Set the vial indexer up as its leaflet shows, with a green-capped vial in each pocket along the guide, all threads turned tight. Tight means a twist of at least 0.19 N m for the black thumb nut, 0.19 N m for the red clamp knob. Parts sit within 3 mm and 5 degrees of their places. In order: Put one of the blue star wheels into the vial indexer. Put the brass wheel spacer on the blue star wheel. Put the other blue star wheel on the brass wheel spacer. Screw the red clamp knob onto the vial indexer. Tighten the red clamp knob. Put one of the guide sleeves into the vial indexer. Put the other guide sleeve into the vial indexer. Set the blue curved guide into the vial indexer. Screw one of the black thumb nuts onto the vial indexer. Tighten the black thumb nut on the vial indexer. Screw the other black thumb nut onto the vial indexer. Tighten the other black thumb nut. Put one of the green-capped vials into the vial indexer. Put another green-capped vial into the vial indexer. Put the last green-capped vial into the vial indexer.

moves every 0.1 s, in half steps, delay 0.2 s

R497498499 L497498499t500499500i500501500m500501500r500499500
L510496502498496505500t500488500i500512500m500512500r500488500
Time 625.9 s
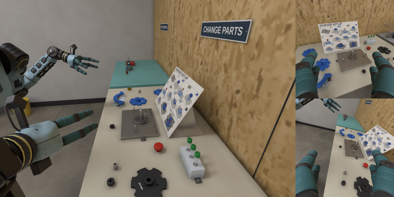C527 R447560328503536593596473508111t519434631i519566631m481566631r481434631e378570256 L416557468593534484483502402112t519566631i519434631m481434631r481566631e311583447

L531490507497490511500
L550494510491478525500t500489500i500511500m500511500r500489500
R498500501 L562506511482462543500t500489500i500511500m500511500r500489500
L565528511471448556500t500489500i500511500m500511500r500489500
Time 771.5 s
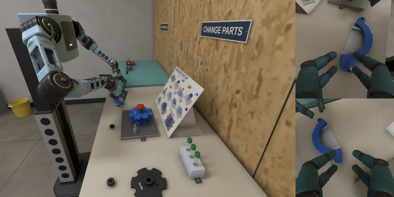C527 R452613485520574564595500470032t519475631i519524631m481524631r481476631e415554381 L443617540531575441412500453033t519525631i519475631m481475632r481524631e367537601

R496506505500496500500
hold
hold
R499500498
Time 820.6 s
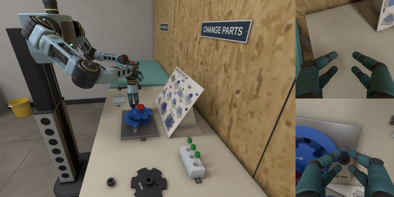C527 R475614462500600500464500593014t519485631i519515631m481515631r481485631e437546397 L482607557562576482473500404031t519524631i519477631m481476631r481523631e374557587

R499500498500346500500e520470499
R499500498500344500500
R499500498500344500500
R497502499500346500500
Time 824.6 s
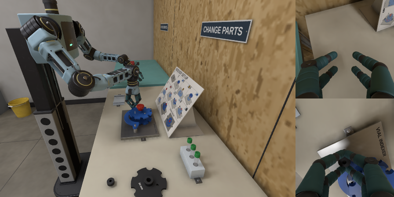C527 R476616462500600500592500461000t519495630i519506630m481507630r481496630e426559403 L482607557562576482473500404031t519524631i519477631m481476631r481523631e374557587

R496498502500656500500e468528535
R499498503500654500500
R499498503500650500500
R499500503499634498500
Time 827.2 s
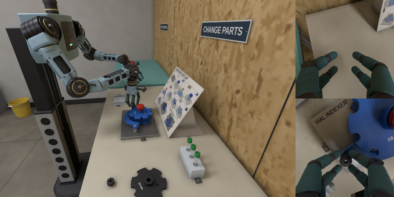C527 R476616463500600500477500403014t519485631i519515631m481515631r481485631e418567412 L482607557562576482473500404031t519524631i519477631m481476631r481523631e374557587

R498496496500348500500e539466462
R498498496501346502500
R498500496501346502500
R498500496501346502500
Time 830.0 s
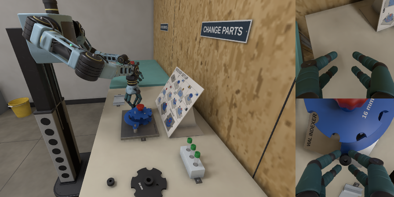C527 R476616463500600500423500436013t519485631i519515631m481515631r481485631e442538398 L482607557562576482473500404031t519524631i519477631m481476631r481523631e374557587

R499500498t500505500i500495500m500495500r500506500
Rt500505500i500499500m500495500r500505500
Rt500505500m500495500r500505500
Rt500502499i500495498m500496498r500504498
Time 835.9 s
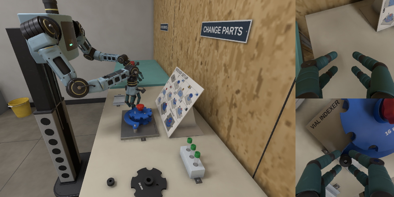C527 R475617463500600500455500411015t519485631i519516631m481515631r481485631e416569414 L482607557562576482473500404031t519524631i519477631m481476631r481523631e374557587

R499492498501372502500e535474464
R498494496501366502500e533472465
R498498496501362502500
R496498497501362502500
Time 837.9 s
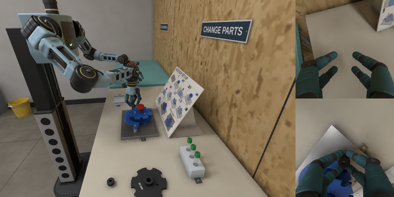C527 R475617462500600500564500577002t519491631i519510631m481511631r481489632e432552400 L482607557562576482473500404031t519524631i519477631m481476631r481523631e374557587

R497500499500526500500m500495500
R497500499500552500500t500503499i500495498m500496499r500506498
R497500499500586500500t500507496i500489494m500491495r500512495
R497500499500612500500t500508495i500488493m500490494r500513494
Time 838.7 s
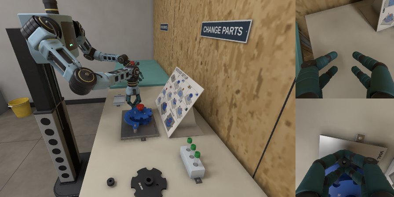C527 R476617462500600500599500515000t519494631i519505631m481504629r481497629e429556401 L482607556562576482473500404031t519524631i519477631m481476631r481523631e374557587

R496498502499640498500m500485492
R498498501500642500500
R499500503500642500500
R499500503499642498500i500480489e474526527
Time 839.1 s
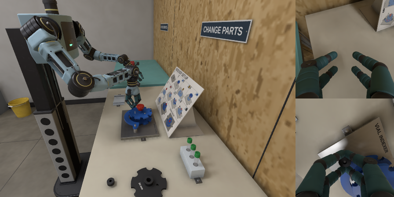C527 R475617462500600500583500445000t519495631i519505631m481505630r481498629e425561404 L482607557562576482473500404031t519524631i519477631m481476631r481523631e374557587

R498500501499642498500t500513493
R498500501499642498500
R498500501499642498500
R498500501499638498500m500482490
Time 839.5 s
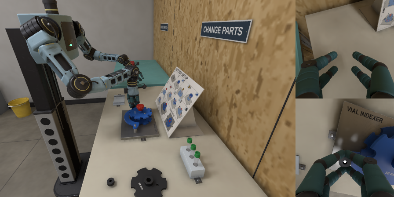C527 R475617462500600500523500403000t519495631i519505631m481506630r481498629e421565408 L482607557562576482473500404031t519524631i519477631m481476631r481523631e374557587

R498500501499622498500
R497500499500598500500e481514528
R497500499500564500500
R496498497500536500500
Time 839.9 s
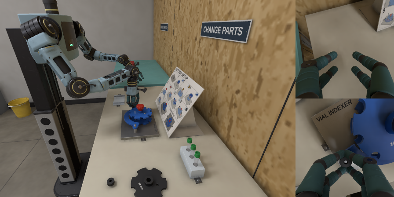C527 R476617463500600500464500407000t519494631i519505631m481508631r481498629e417568413 L482607557562576482473500404031t519524631i519477631m481476631r481523631e374557587

Rr500514492
hold
Rr500512493
hold
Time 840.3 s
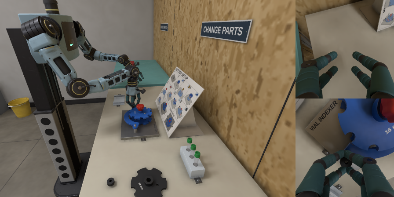C527 R476617463500600500445500417000t519494631i519504631m481505630r481499628e415569415 L482607557562576482473500404031t519524631i519477631m481476631r481523631e374557587

Ri500482490m500483491
Rt500509495i500489493m500489494r500506496
Rt500498498i500502498m500502498r500494500
Rt500491500i500511501m500510501r500486503
Rt500491500i500513501m500513501r500483503
Ri500514502m500513502r500484503
Rm500508501r500492501
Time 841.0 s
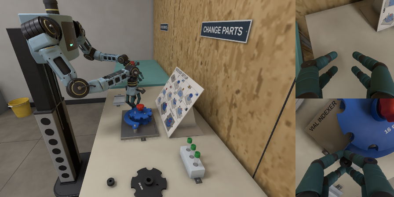C527 R476617462500600500444500417002t519489630i519507630m481509630r481492629e415569415 L482607557562576482473500404031t519524631i519477631m481476631r481523631e374557587

R500500500i500502500m500502500r500498500
R500498500500498500500m500499500r500502500
R496484500500490500500t500501500i500498500m500498500
R489468501500474500500t500493500i500507500m500506500r500494500
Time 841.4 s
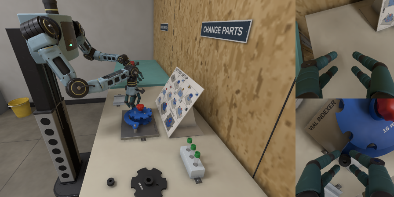C527 R475617462500600500444500417017t519484631i519517631m481518631r481482631e415569415 L482607557562576482473500404031t519524631i519477631m481476631r481523631e374557587

R480468501500442500500t500491500i500508500m500508500r500492500
R471482501500416500500t500492500
R473510500500420500500m500504500r500496500
R480530501500442500500t500505500i500495500m500495500r500505500
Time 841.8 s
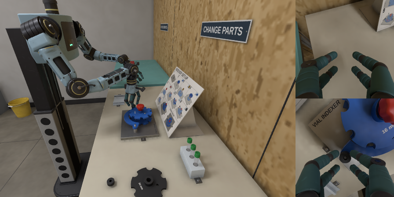C527 R474614463500600500454500411025t519479631i519521631m481521631r481479631e416569414 L482607557562576482473500404031t519524631i519477631m481476631r481523631e374557587

R488532499t500505500i500495500m500495500r500505500
Ri500495500m500495500r500505500
Rt500505500i500500499m500495500r500505500
Rt500505500m500495500r500505500
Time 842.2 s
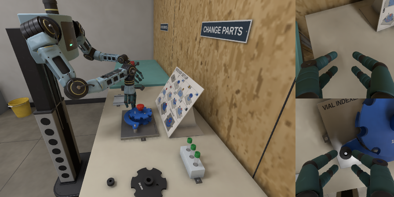C527 R471616463500600500488500401026t519479631i519522631m481521631r481479631e416568410 L482607557562576482473500404031t519524631i519477631m481476631r481523631e374557587

Rm500495500r500505500
Rt499500500m500495500r500505500
Rt500499500i500501500m500495500r500505500
Rm500495500r500505500
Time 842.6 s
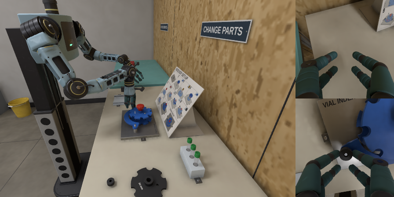C527 R471617463500600500490500401023t519483631i519523631m481516631r481484631e416568410 L482607557562576482473500404031t519524631i519477631m481476631r481523631e374557587

Rm500495500r500505500
Rm500495500r500505500
Rm500495500r500505500
Rm500495500r500505500
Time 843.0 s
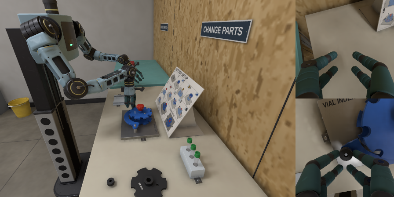C527 R471618463500600500490500401025t519482631i519524631m481510631r481490631e416568410 L482607557562576482473500404031t519524631i519477631m481476631r481523631e374557587

Rt500510496i500485496m500486493r500514493
Rt500505500i500496501m500497500r500503500
Rt500501500i500498500m500496499r500504499
Rt500511496i500483494m500482490r500518490
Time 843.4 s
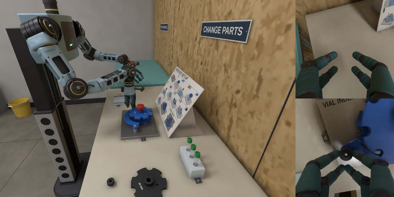C527 R471618463500600500490500401021t519484631i519522631m481506631r481494631e416568410 L482607557562576482473500404031t519524631i519477631m481476631r481523631e374557587

Rt500521489i500468484m500468478r500532478
R499500498500502500500t500525485i500461477m500463470r500537470
R498500501500510500500t500524486i500463478m500464471r500536471
R498500501500520500500t500524487i500462478m500464471r500537471
R500498504500536500500e498502513
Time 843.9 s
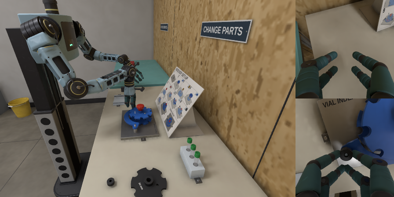C527 R471618463500600500488500401018t519486630i519520630m481505631r481495631e416568410 L482607557562576482473500404031t519524631i519477631m481476631r481523631e374557587

R501498506500550500500
R501498506500560500500
R499498507500560500500
R499498507500552500500
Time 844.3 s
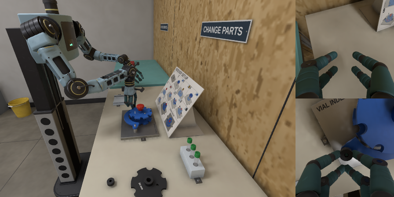C527 R471618464500600500467500406018t518486630i519520630m481505631r481495631e415569413 L482607557562576482473500404031t519524631i519477631m481476631r481523631e374557587

R500498504499540498500
R499498503501526497500
hold
hold
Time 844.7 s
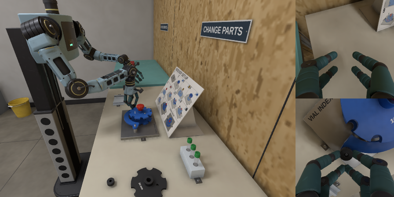C527 R472618465500600499446499416018t518486630i519520630m481505631r481495631e413570416 L482607557562576482473500404031t519524631i519477631m481476631r481523631e374557587

hold
R497498499500502500500
hold
Rt500518492i500470485m500471480r500529480
Rt500506498i500489497m500489495r500511495
Rt500499500i500501500m500501500r500499500
Rt500497500i500503500m500503500r500497500
Rt501495500i500505500m500505500r500495500
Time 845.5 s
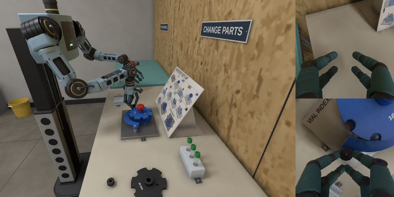C527 R472618465500600500444500417019t518485630i519521631m481505631r481495631e413570416 L482607557562576482473500404031t519524631i519477631m481476631r481523631e374557587

Rt501489501i500510500m500517500r500483500
Rm500516500r500484500
Rt500496501i500503500
Ri500497500
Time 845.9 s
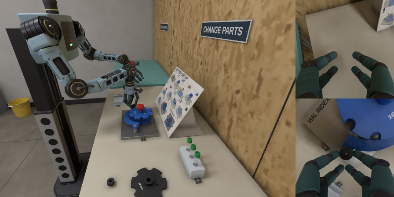C527 R472618466500600500444500417033t519478631i519528631m481514632r481486632e413570416 L482607557562576482473500404031t519524631i519477631m481476631r481523631e374557587

Ri500493500
R496500497500496500500
R495500494500472500500
R494500489500440500500
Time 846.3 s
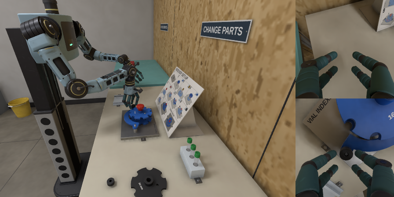C527 R472618466500600500444500417034t518476631i519527631m481524631r481476631e413570416 L482607557562576482473500404031t519524631i519477631m481476631r481523631e374557587

R493498483500404500500e523482454
R495498478500376500500
R498498474501360502500
R501500472501352502500
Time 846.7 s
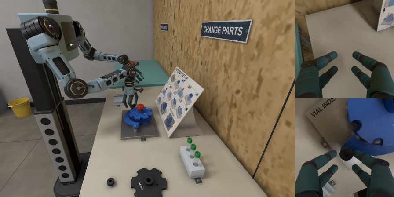C527 R471618465500600499465500406032t518476631i519524631m481524631r481476631e414569413 L482607557562576482473500404031t519524631i519477631m481476631r481523631e374557587

R505498475501348502500
R510498477501346502500
R514498479501346502500e540460461
R518500484501346502500e542458469
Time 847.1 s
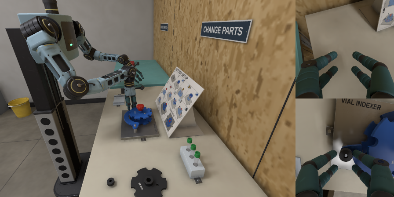C527 R471618461501600499539499408031t518476631i519524631m481524631r481476631e419565405 L482607557562576482473500404031t519524631i519477631m481476631r481523631e374557587

R520500487501346502500
R526502489501346502500m500508502
R529504491501346502500m500511503
R529502496501346502500m500515504
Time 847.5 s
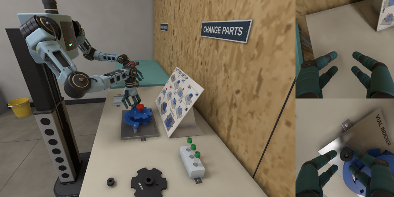C527 R473617459501600499594499465032t518476631i519524631m481515629r481476631e425559400 L481607557563576482473500404031t519524631i519477631m481476631r481523631e374557587

R527502500501346502500m500516503
R520500508503346501500m500511501
R515498515501346502500m500501500
R512498519502346499500m500496499
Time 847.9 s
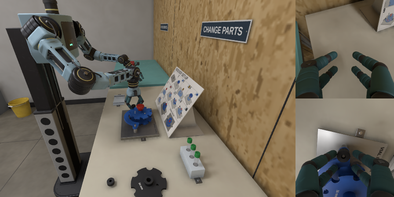C527 R478618459500600499585500553031t518476631i519524631m481527632r481476631e432553399 L482607557562576482473500404031t519524631i519477631m481476631r481523631e374557587

R517500516500346500500r500505499
R518504513501344502500r500505499e530470514
R509504513501344502500e526472511
R498502517503344501500r500496501e523474510
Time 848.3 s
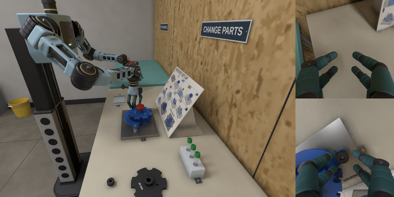C527 R479617463501600499530500595032t518476631i519524631m481526631r481478630e435550401 L481607558563576482473500404031t519524631i519477631m481476631r481523631e374557587

R486498521502344499500r500497501e520478508
R480496522502346499500
R477498517500346500500
R477498512500346500500r500499500
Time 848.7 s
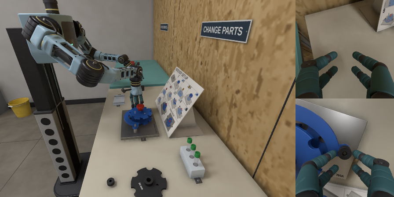C527 R480618465500600500451500587031t518476631i519524631m481525631r481478631e439546402 L482607556562576482473500404031t519524631i519477631m481476631r481523631e374557587

R478500505500346500500
R476500501501350502500
R478500498500368500500
R480498497500390500500t500505500i500495500m500495500r500505500
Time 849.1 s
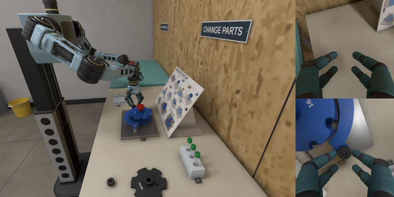C527 R477618467500600500403501524031t518476631i519524631m481525631r481476631e441543402 L482607557562576482473500404031t519524631i519477631m481476631r481523631e374557587

R487498496500428500500
Rt500505500
Rt500505500i500501500m500495500r500504500
Rt500505500i500501500m500496500r500504500
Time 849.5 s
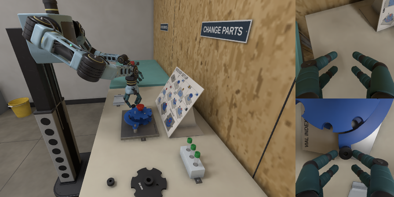C527 R474618467500600500409500459025t518480631i519521631m481521631r481480631e442541401 L482607557562576482473500404031t519524631i519477631m481476631r481523631e374557587

R499500498500498500500t500501500m500496500r500504500
Rm500496500r500504500
Rm500496500r500504500
Rm500496500r500504500
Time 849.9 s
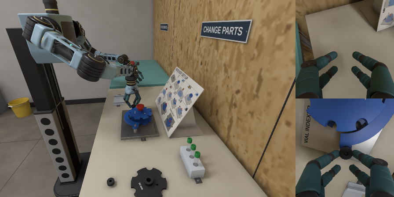C527 R474618467500600500411500455023t518483632i519523631m481517631r481484631e442541401 L482607557562576482473500404031t519524631i519477631m481476631r481523631e374557587

Rm500496500r500504500
Rm500496500r500504500
Rm500496500r500504500
Rm500496500r500504500
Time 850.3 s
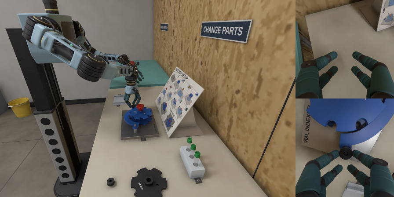C527 R474618467500600500411500455024t518482631i519523631m481513631r481488631e442541401 L482607557562576482473500404031t519524631i519477631m481476631r481523631e374557587

Rm500496500r500499500
Rm500496500
Rt500506498i500491498m500493497r500508497
Rt500517493i500475490m500480488r500523488
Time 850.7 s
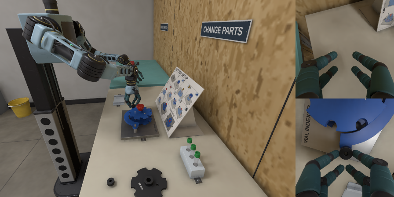C527 R474618467500600500411500455024t518482631i519523631m481508631r481491631e442541401 L482607557562576482473500404031t519524631i519477631m481476631r481523631e374557587

Rt500525487i500463480m500469477r500534476
R497498499500502500500t500526486i500462477m500468475r500534474
R499498498500508500500i500462478
R499498498500518500500r500533475
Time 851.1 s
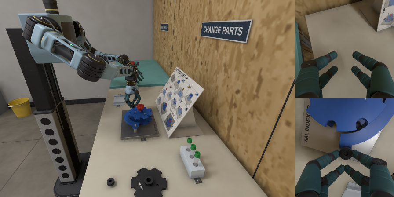C527 R474618467500600500411500455019t518484630i519520631m481504629r481494630e442541401 L482607557562576482473500404031t519524631i519477631m481476631r481523631e374557587

R502498499500530500500
R502498499500536500500
R503498501500536500500
R502498499500530500500
